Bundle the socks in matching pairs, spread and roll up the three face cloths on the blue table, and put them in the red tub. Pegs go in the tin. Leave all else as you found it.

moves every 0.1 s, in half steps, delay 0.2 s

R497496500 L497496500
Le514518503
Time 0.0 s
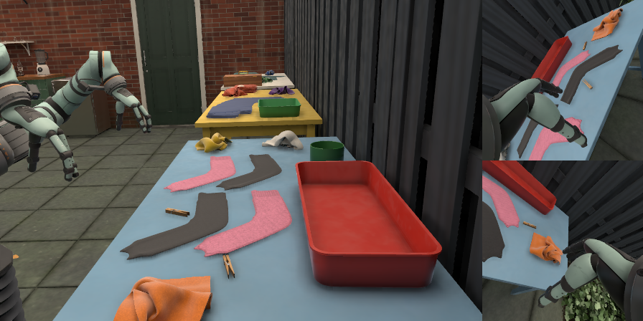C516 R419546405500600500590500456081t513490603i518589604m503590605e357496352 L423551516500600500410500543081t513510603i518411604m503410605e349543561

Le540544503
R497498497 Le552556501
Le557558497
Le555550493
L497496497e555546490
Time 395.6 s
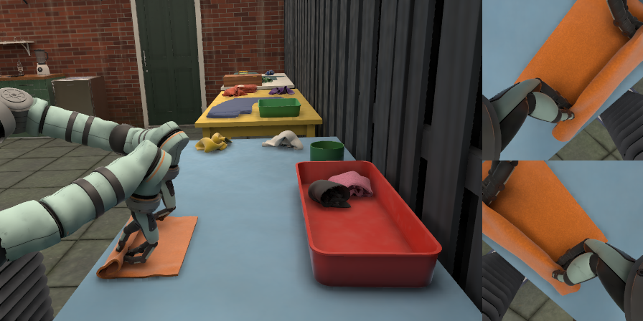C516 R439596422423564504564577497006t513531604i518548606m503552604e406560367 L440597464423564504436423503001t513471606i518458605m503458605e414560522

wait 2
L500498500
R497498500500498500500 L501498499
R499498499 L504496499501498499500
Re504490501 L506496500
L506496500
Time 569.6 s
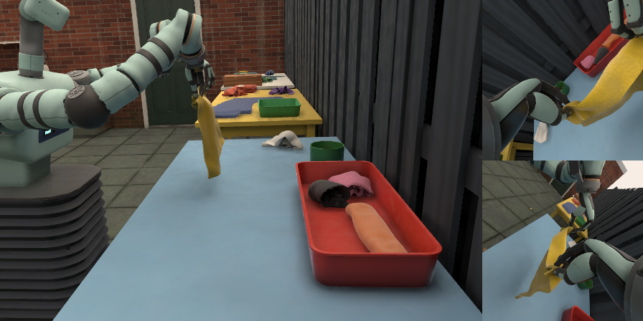C516 R470529508501600509512491599000t513536603i519547604m503547604e419525445 L470529552509600501400509503000t512465602i520453604m503452604e423512621

B498435502
B498438502
B498441502
B498444502
B498448502
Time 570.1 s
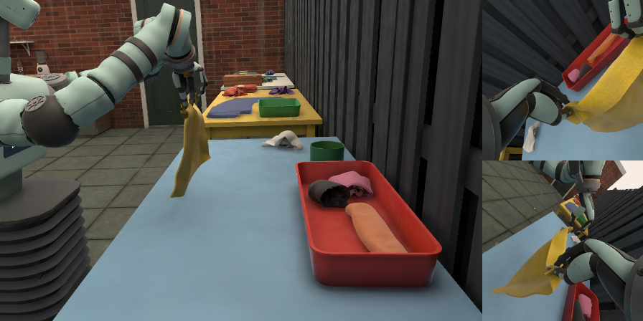C516 R468530473500600509512491599000t513536603i519547604m503547604e417526410 L468530517508600501400508502000t512465602i520453604m503452604e419512585

B498453501
B499457501
B499462501
B499468501
B499474501
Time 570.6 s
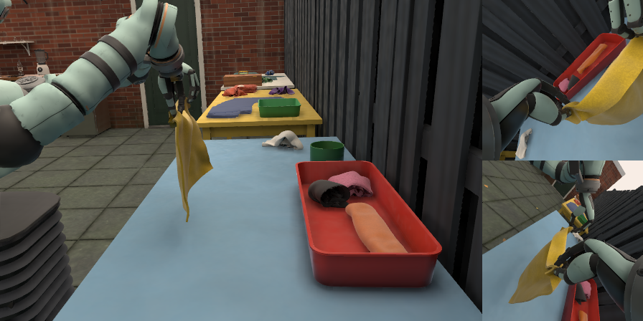C516 R466530446500600509511491599000t513536603i519547604m503547604e416526382 L466529489509600501400508501000t512465602i520453604m503452604e417512557

B499479501
B499484501
B500490500
hold
hold
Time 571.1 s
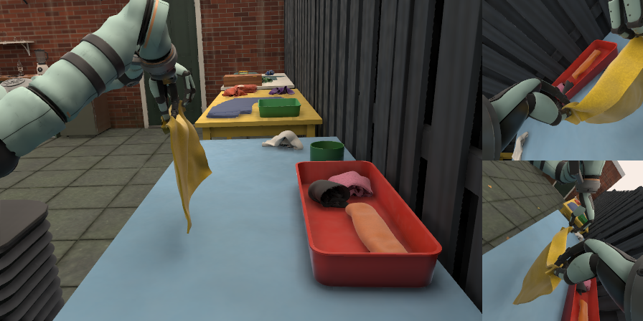C516 R465530432500600509511491599000t513536603i519547604m503547604e415526369 L465529476509600501400509501000t512465602i520453604m503452604e415512544

hold
hold
hold
L497496497
hold
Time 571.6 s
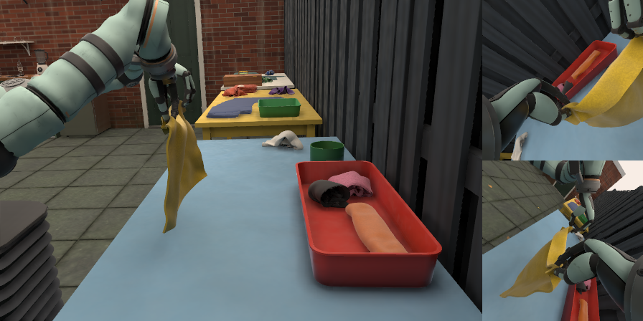C516 R465530432500600509511491599000t513536603i519547604m503547604e415526368 L465530476508600500400508501000t512465602i520453604m503452604e416512543

hold
hold
hold
hold
hold
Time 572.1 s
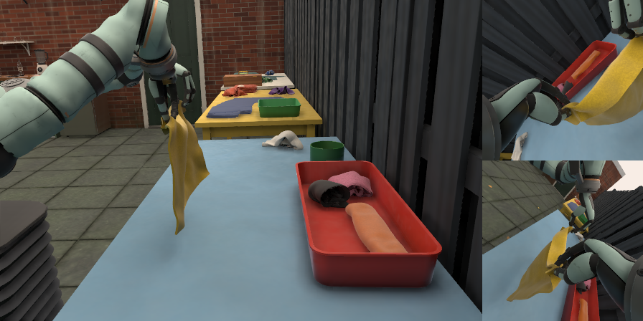C516 R465530432500600509511491599000t513536603i519547604m503547604e415526368 L465529476508600501400508501000t512465602i520453604m503452604e416512543

hold
hold
hold
hold
hold
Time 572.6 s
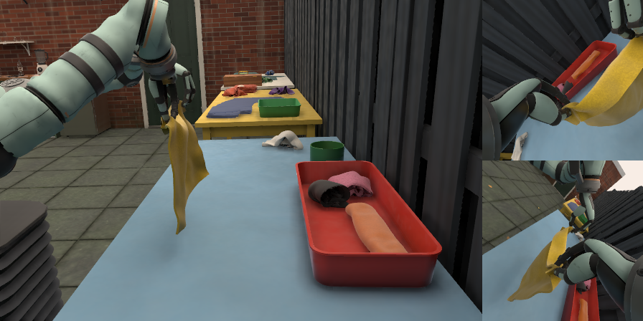C516 R465530432500600509511491599000t513536603i519547604m503547604e415526368 L465529476509600501400509501000t512465602i520453604m503452604e416512543

hold
hold
hold
hold
hold
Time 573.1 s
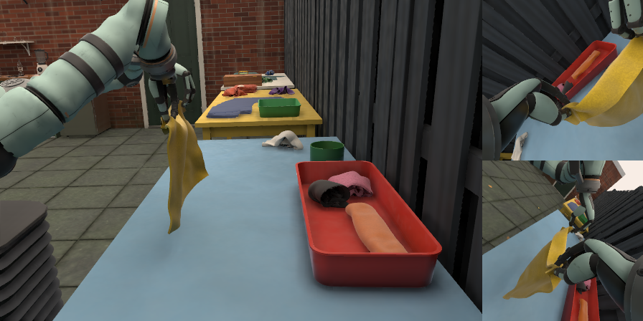C516 R465530432500600509511491599000t513536603i519547604m503547604e415526368 L465529476509600501400509501000t512465602i520453604m503452604e416512543

hold
hold
hold
hold
hold
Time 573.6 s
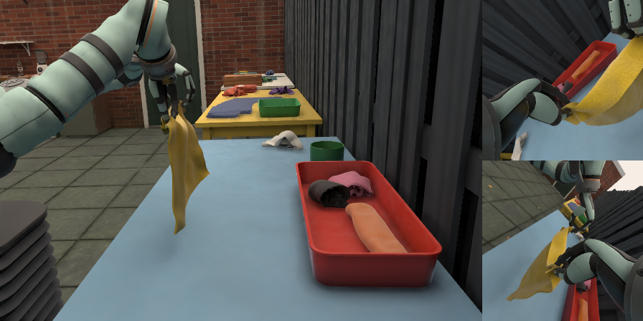C516 R465530432500600509511491599000t513536603i519547604m503547604e415526368 L465529476509600501400509501000t512465602i520453604m503452604e416512543

hold
R503496500500500497500 L506496500500500497500
R510496499501502496500 L514498497
R518496496501504493500 L523498497500502494500
R525494494501504490500 L533498496499502493500
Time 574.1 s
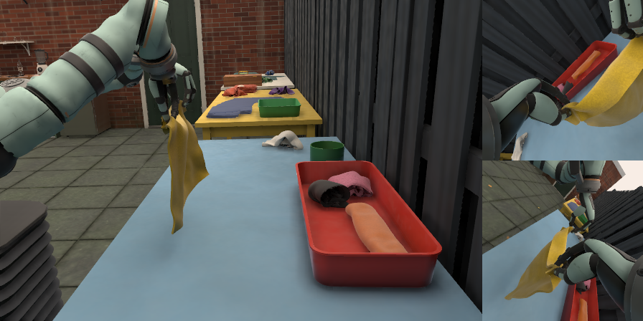C516 R466530432501600509511491599000t513536603i519547604m503547604e415526368 L466529476509600501400509501000t512465602i520453604m503452604e416513543

R531494494503504489500 L541502496499502490500
R537494494503506486500 L549504496499502487500
R540496494504506484500 L552504496499502487500
R541496496504506484500 L552506496499502487500
R541496493504506484500 L551506494500504486500
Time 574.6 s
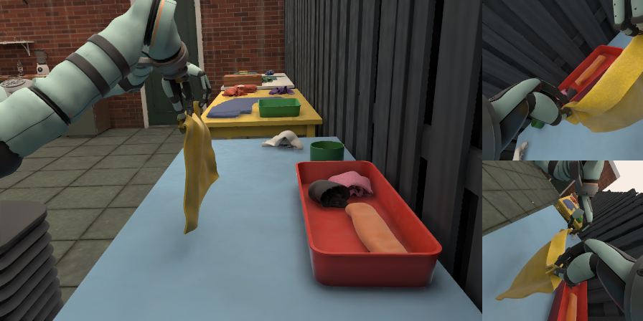C516 R476529430512599511514487598000t513536603i519547604m503547604e416526371 L478530474517599500401517502000t512465602i520453604m503452604e419519538

R541496493501506484500 L551508494500504486500
R545500494501506484500 L555510496499502487500
R548500494503508486500 L559512497499500487500
R551504494501508487500 L561514498500500489500
R551508494499508487500 L559518497500500489500
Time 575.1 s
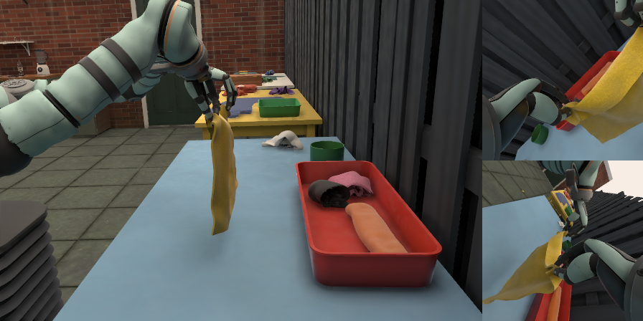C516 R488529429524596513517483597000t513536602i519547604m503547604e418526375 L493533473526597499404526505000t512465602i520453604m503452604e421523534

R541512496499506487500 L548522497499500487500
R528516497501506487500 L535524498499500487500
R510524499 L516530499
R492534500 L497540500
R480544500500502500500 L486548500500500500500
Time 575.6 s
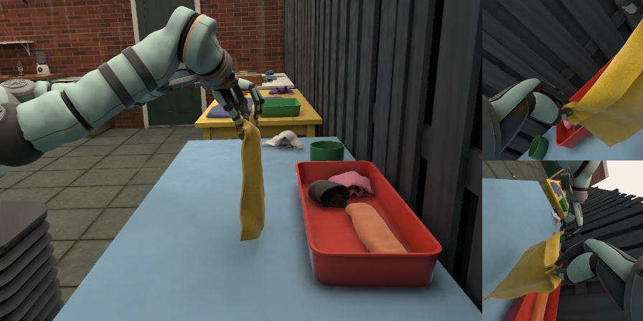C516 R501533427535593512521480596000t513536602i519547604m503547604e419525381 L508539472535594498406535504000t512465602i520453604m503452604e422527527

R475552500501500504500 L480552500500500503500
R470550501500498506500 L476546501500500506500
R467544502500498508500 L472540503500500506500
R462538502499496510500 L467534504500500506500
R456534502497496511500 L463530503500500506500
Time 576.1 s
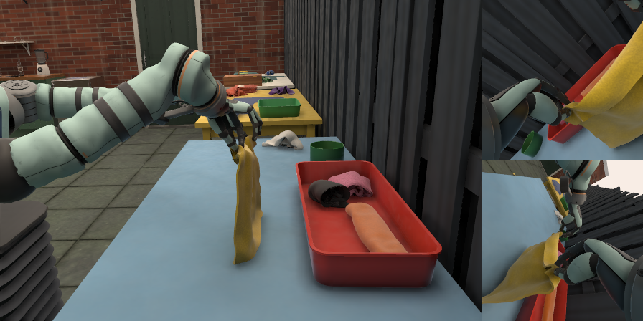C516 R496547427534593512522480596000t513536602i519547604m503547604e416539373 L505554472534594498406534504000t512465602i520453604m503452604e421537532

R453532502497496511500 L459530504500500506500e493514518
R451532502499496510500 L455528503500500506500e492512520
R451530502500496511500 L455526503500500506500
R451530502499496513500 L455526503500500506500
R451530502497496511500 L455526503500500506500
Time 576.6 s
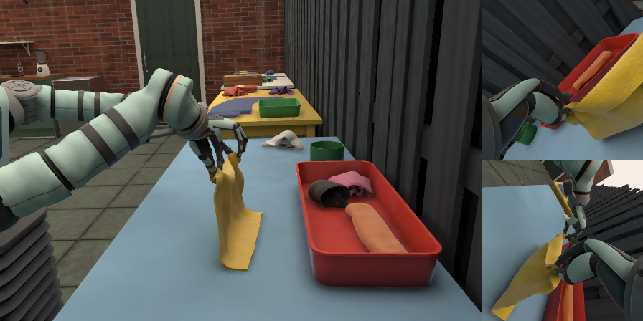C516 R484557428524596511520484597000t513536602i519547604m503547604e412547366 L494563473529596498405529504000t512465602i520453604m503452604e418541538

R451530502499496510500 L456528504500500506500
R452532503497496508500 L458528503501500507500
R455534503499496507500 L458526503501500507500
R455534500497496506500 L459526502501500507500
R453532502497498506500 L459528502500500506500
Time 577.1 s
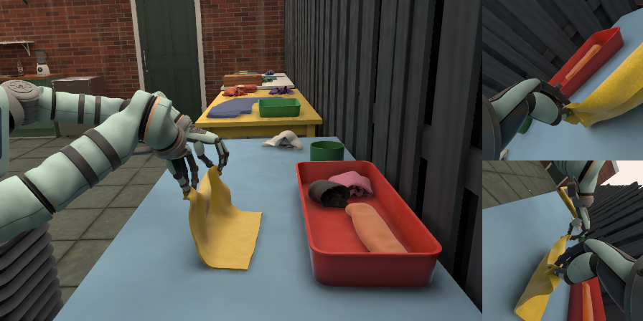C516 R472566428516598510519487597000t513536602i519547604m503547604e408552361 L483571474525597499403525504000t512465602i520453604m503452604e416545542

R453532502497498506500 L456528502500500506500
R453532502497496506500 L456526502500500508500
R455532503497496506500 L458526503500500508500e493508510
R455532503497498506500 L458524503501500507500
R453530502496498507500 L456524502501500507500i497513495
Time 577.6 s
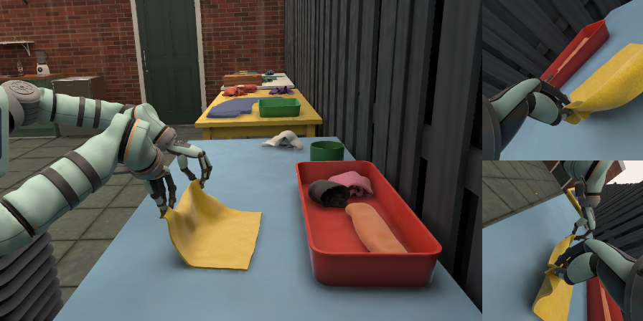C516 R459576428511599508517490598000t513536603i519547604m503547604e402558355 L472579474519598499402519504000t512465602i520453604m503452604e413550545

R452528500496498507500 L455524500500500508500
R451528502497496506500 L453522502500500508500
R451528504497496506500 L452522503501500507500t504481492i499514494
R451526504497498506500 L452520503501500507500i499514494
R452524503497498506500 L452518503499500507500m501506498
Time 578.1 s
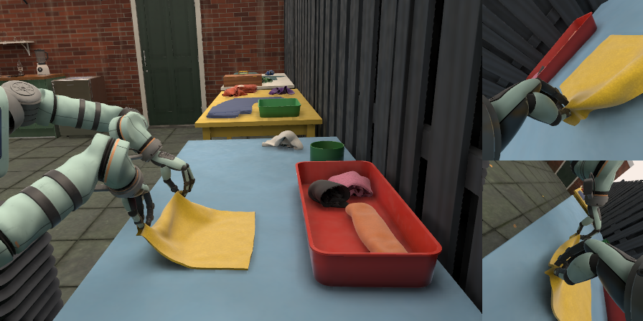C516 R445586429505600505514495599000t513536603i519547604m503547604e396563350 L458587475512599499401512504000t511466603i518453605m503452604e410554549

R456520502497496506500 L456516502499500507500t504481491m501507497
R463516503 L465512502500500506500i497514494
R473512501497498503500 L473508501501500504500
R480508500497498503500 L479506501
R487502501 Lt505480491
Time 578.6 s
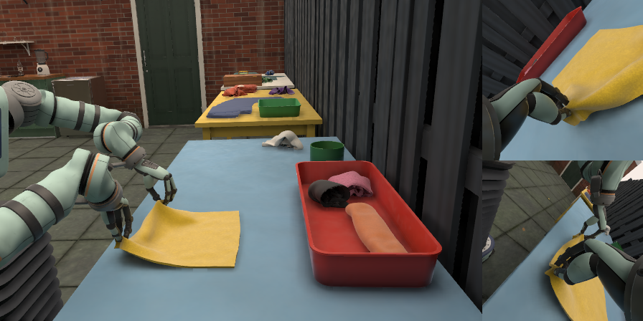C516 R434592430502600502512497599000t513536603i519547604m503547604e392566347 L447592475507600499400507504000t511465603i518454605m504452604e408556551

L497498500500500503500
hold
L497496500i499515493m500507497
hold
hold
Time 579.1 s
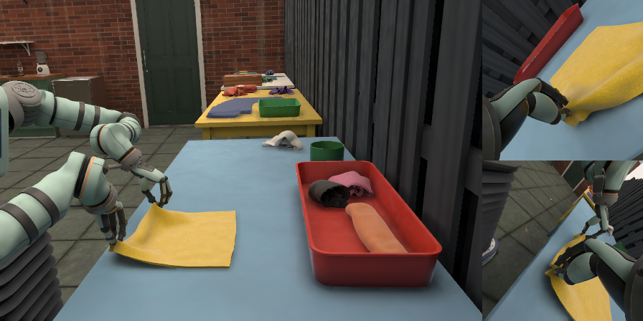C516 R432593430500600501512499599000t513536603i519547604m503547604e391566347 L445593475505600500400505504000t511465603i518453605m504452604e408557551

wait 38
R500502500 L501500501
R501506499500498500500 L503506503
R501510501499496501500 L503512503500502503500
R501514501497496500500 L503514503501502504500
R500518500497496500500 L501516504501500504500
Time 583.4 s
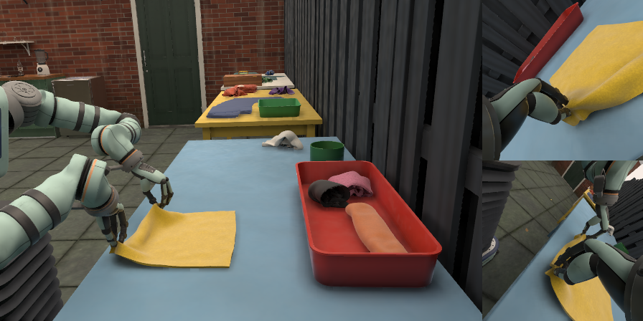C516 R432595430500600501510499599000t513536603i519547604m503547604e391566348 L446595476504600500400504505000t511465603i519453605m503452605e407557551

R494516500500496500500 L499516504500500503500
R494512500500496500500 L497512506500500503500
R494508500 L496506504
L496502501
L497500500
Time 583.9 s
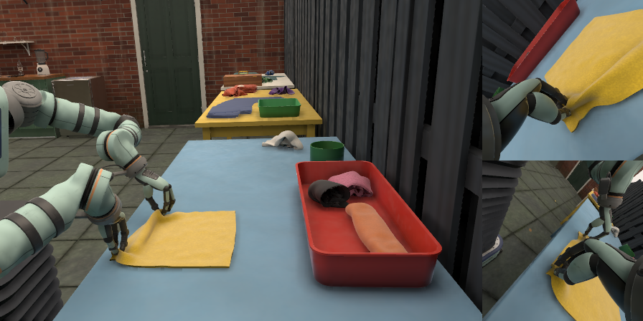C516 R432600430500600500507500600000t513536603i519547604m503547604e391568349 L446599477501600500400501505000t511465603i519454605m503452605e406559551

hold
hold
R499498499t502518492 L496498501
R497500497t502512495i498491497m500497499 L493500501499500501500t504486494i498510496m500505498
R496500496t500498500i498500500m500504501 L492500503t502501499i499499499m500497500
R497500494t500493502i498503501 L492500503t502505501i499497500m500498500
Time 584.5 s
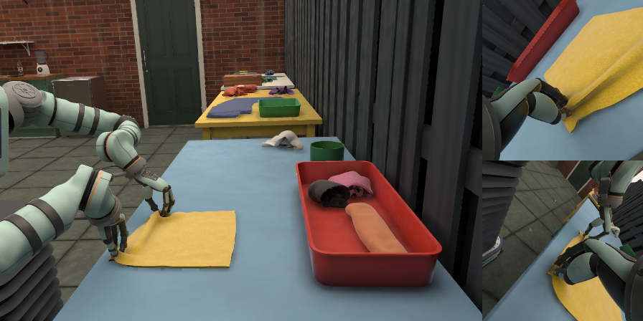C516 R432600429500600500507500600000t513536603i519547604m503547604e390569349 L446600477501600500400501505000t511465603i519454605m503452605e406559552

R499500496t500486502i499509501m500510501 L492500503t502512501i500491500m500492500
R499500496t501490502i499505501m500504501 L490500501501500501500t502509502i500495501m500496501
R499498496499500499500t500487500i500509500m500509500 L490498501t501511501i500490500m501490501
R499498496t500493500i500504500m500504500 L493498501t501506500i499494500m501494501
R497500497t500489499i500510499m501509500 L493498501t500510500i499489499m501489500
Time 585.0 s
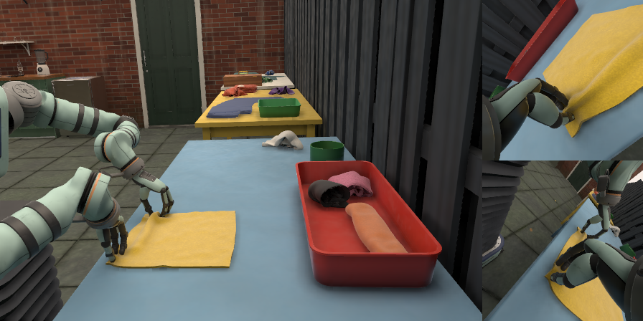C516 R432600428500600500507500600016t513525605i517554606m503554605e389569348 L443600478500600500400500505016t513475604i518446605m503446605e405559552

R496498496t500493499i500506499 L492498503499500501500t500506500i499494500m500494500
R497498494499498501500t501490499i500510499m501510500 L492498503t500510499i500490499m500490499
R499498496t501492500i500508500m500509500 L493498501i500493500
R499498496499500499500t500498501i499508500m500508500 L492498503t500512499i500489499m500490499
R499498496t499502501i499504500 L492498503i500492500m500492500
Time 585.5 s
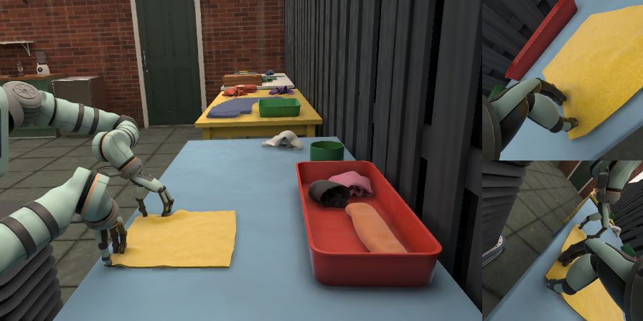C516 R431601427500600499506501600040t513512604i518565604m504565605e389568347 L442601478499600500400499505040t513486604i517433605m504433605e405559553

R497498497t499504501 L492498503501500501500t500504500
R497498497t500503500i500499500m499500500 L493496501t500493501i500505501m500501501
R497498497i500498501m499499500 L496496501t501482499i500514500m500507500
Ri500496501m500497501 Lt501475497i500519499m500511500
Ri501496501m500496501 L497498500t501477495i500517498m500510499
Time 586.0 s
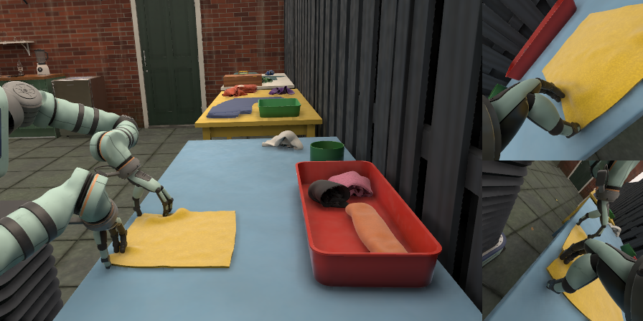C516 R431601426500600499506501600044t513513605i517570605m503570605e388568346 L440600479498600500400498505052t513491604i517428605m504426605e404559554

Ri501496500 Lt500488497m500508499
Ri501496500m500497500 Lt500498501i500504500m500506500
Rm500497500 Lt499504503i500500501
Lt499505503
Ri500498500m500498500 Lm500502500
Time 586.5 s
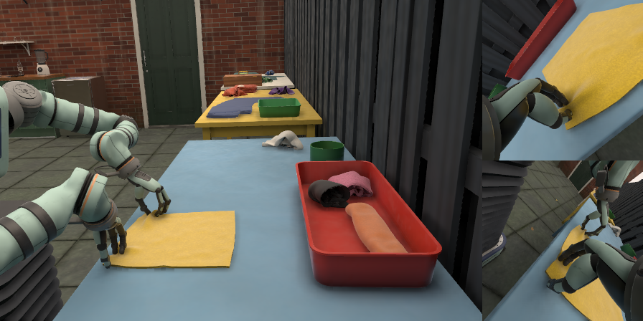C516 R431600426500600499506501600039t513514604i518565605m503566605e388568346 L440601479498600500400498505013t514469601i517446604m504440604e404559554

hold
Lt500502500
Rt500502500i500498500m500497500
R499492499499500501500t500504500i499497500m500498500 L497490500t500504501i500498501m500500501
R499484499t500502500i500499500 L497482500t500507501i500494501m500497501e507486501
R499478501499502501500 L499476501t500509501i500492501m500496501
R499472501500508500500i500501500 L497474500
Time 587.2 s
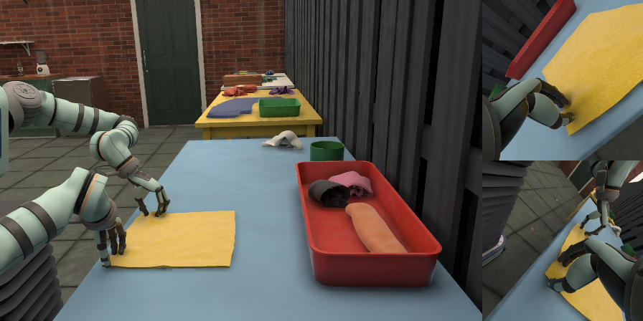C516 R431600425500600498506502600033t513516604i518562605m503563605e389567346 L440599479498600500400498505020t513476604i517445605m504442605e405558554

R497472500501520499500e499494496 L493472496499498499500
R497472500501530499500e493496493 L489472492t500502500
R496478501501534499500e494496492 L486476489500500497500
R496482501501536499500e494496492 L486480489
R496486501501536499500e494500494 L486488492
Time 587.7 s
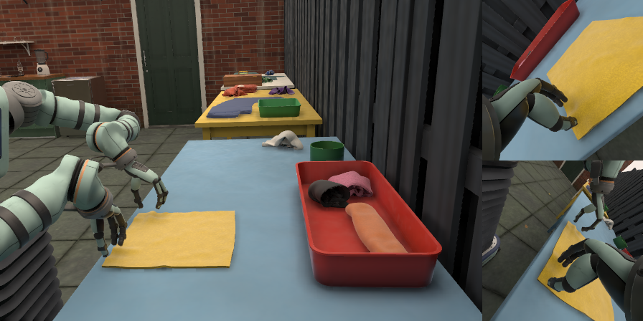C516 R431594425500600499520501598033t513516604i518562605m503563605e389565344 L439594478499600499400499504033t513483605i517438606m504438606e407555554

R497490503501536499500 L489492492
R497494503501536499500 L490492493
R496494501500536500500 L491492494
R494494503500536500500 L491494494500500497500
R496494504501536499500 L491496494
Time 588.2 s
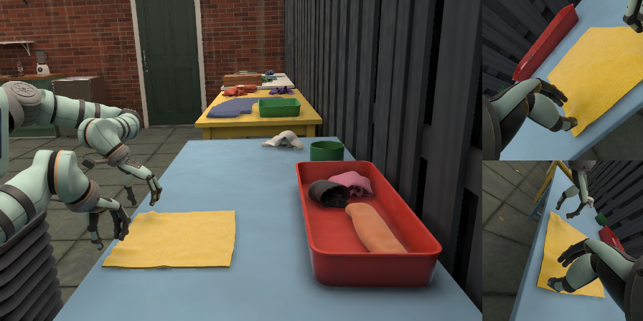C516 R431591426500600500552500585033t513516604i518562605m503563605e387564342 L436591475500600500400500504033t513484605i517438606m504438606e409554551

R497494506501536499500 L491496494
R497496506501536499500 L493496496
R496496504501536499500 L493496496
R496496504500536500500 L493496496
R496498504499536499500 L491496494500500497500
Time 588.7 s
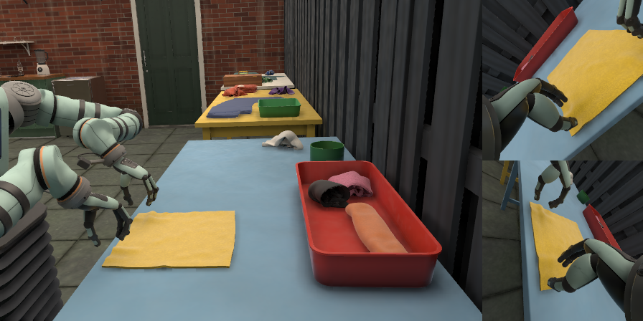C516 R430590427501600501578499562033t513516604i518562605m503563605e389565344 L434590474501600500400501504033t513484605i517438606m504438606e410554550

R496498504499536499500 L491498494
R496498504500536500500e516514527 L493498496
R497500506501536499500 L493498496
R497500506500536497500 L491500494
R496500504499534499500 L491500494499500499500
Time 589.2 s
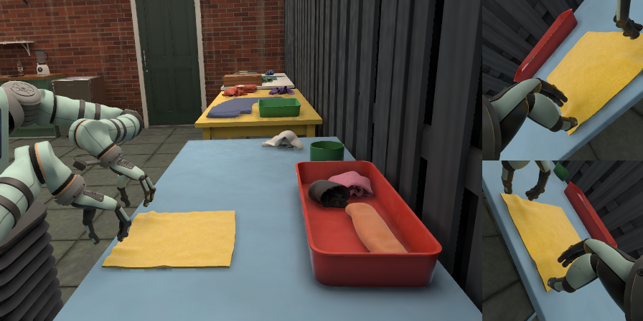C516 R430591428501600500595499531033t513516604i518562605m503563605e393567350 L433590472502600500400502504033t513484605i517438606m504438606e410554548

R497500503499530499500 L493500496
R499498504500526497500 L494500497
R497500503500518500500 L496500499501500499500
R497498503500512500500
hold
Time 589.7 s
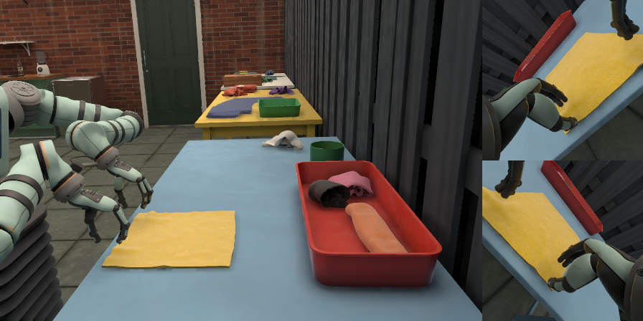C516 R430591429503600500600497501033t513516604i518562605m503563605e397569357 L432591471503600499400503504033t513484605i517438606m504438606e411555547

R497498500500502500500
hold
hold
R497500500 L497500500
R496504501 L497506500
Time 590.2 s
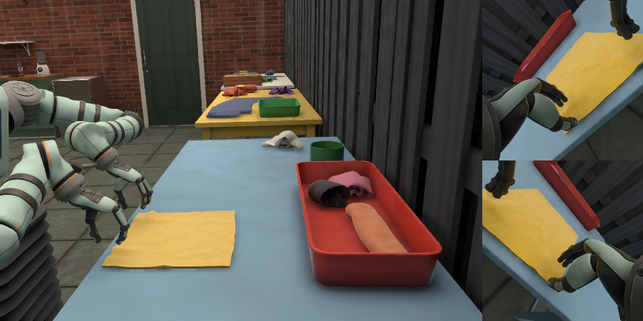C516 R430592429503600499600497495033t513516604i518562605m503563605e398569359 L431591471503600500400503504033t513484605i517438606m504438606e411555547

R497508503 L497510500
R497512503 L496514501
R494518503 L494518503
R494522503 L493520501
R497522503 L496522501
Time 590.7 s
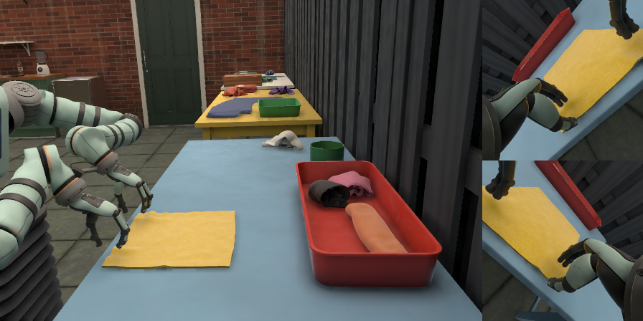C516 R429595429503600499600497496033t513516604i518562605m503563605e397571359 L431595471503600500400503504033t513484605i517438606m504438606e410557547

R494520503500500497500 L496524501
R489516503 L490516501499502496500
R482508501500500494500 L482508501500502492500
R476504501500500486500 L476506501500500486500
R473504501499500479500 L475504500499500479500
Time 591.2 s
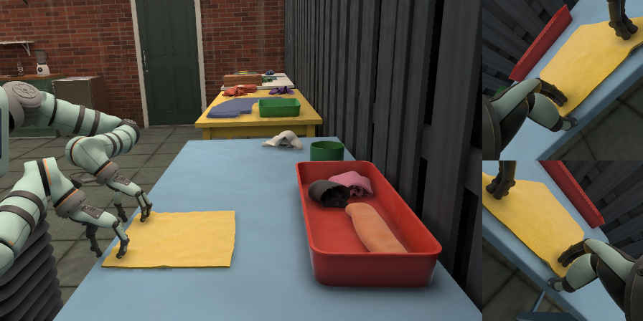C516 R427601430506600499600494495034t513516604i518562605m503563605e394575359 L429601472506600500400506505034t513484605i517437606m504438606e406562548

R473504501499500473500 L473504501499500476500
R473506501500500472500 L473506501499500473500
R476506501499500473500 L477506500500500472500e483528494
R482504501497500472500 L480506500500498472500i501501499m499500499e486524494
R484506501499500470500 L483506500497498472500
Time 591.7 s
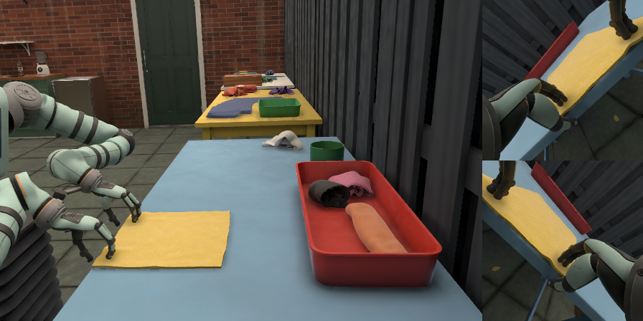C516 R421602430529596498595471496034t513516604i518563605m503563605e388581358 L424602472529596499405529505034t513484605i517437606m504437606e402571548

R486506500500500472500 L486506500497500472500m499501499
R486504500499500473500e499502501 L486506500499500470500
R486506500499500473500m500499499e501504504 L486506500500500472500m500501500e476528499
R489504500499500476500 L489504500499500476500e472530503
R490502501500500480500 L490502501500500480500e477522503
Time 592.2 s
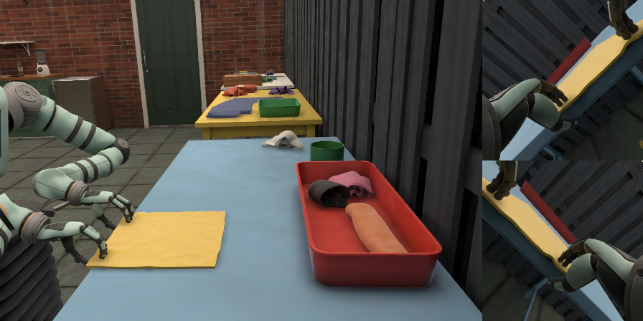C516 R419604430552585497585448496034t513516604i518563605m503563605e386582359 L421604472552585497415552504034t513484605i518438605m503437605e398576546

R493502501499500484500e487510501 L493502501500500486500i499500501e487512501
R494500500499500490500 L494500500499500490500
Rm500500501 L496500499500500494500m501501501
L497498500500500497500
L499498501
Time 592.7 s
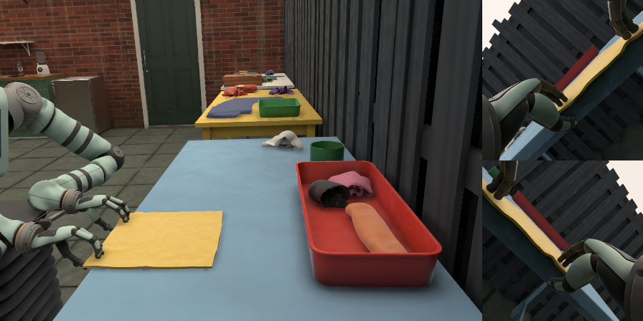C516 R417605431564577497577436497034t513516604i518563605m503562605e384584359 L419605472564577497423564504034t513484605i517437606m503437605e393581547

Lm500501500
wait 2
L500498500i501500499m500501499
L500500500
Rm500500499 L500500500
hold
Li500500501
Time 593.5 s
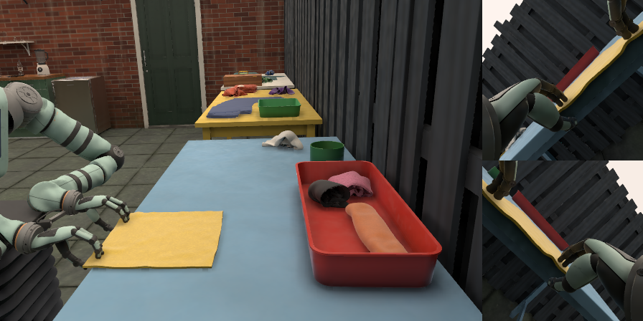C516 R417605431564577497577436497034t513516604i518563605m503563606e384584359 L420605472564576497424565504034t513484605i518437605m504438605e393581547

hold
R500498500t500505500i500495500m500496501 L500498500t500495500i499504500m500504500
R503496500 L501496499i500506500
R503494500i500494500m500496500 L503494500t500495500i500506500m500504501
R503494500t500504500i500494500m500494500 L503494500t500495500i500506500m500505500
Rt500504500i500494500 L503496500t500495500i500507500m500505500
R501494499i500493500m500495500 L503496500t500496500i500507500m500505500
